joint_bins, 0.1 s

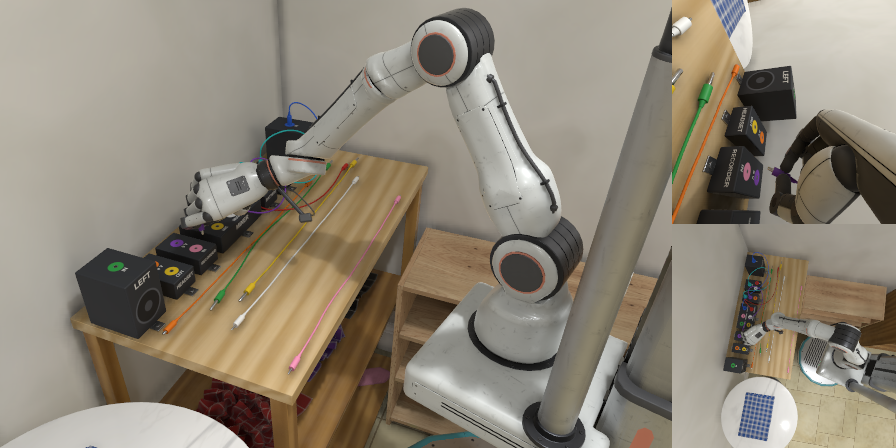R joints 1 27 112 -59 -51 6, 747 140 949, 74 7 -66, 10 97 21, 0, tips 25 53 154, 26 78 156, 9 64 89, -14 61 79, -31 60 72. Torso joints 503. Base. Camera -112 773 1620, 50 -67 -55, -80 -60 1

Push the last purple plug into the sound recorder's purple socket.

125 132 123 137 128 106 1 128 128 128 128 128 128 128 128 128 128 128 128 128 128 128 128 128 128 128
